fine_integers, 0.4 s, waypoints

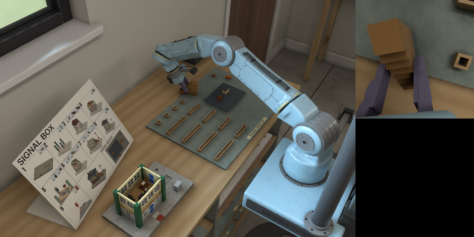R 651 -133 40, -46 -21 -87, -41 91 0, 32. Base. Camera -74 943 1062, 43 -60 -68, -82 -58 0
65076,-13280,4020,5517,-25671,1523,3185,0,0,0

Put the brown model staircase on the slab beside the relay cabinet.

65072,-13282,4024,5513,-25669,1527,1485,1,18,0
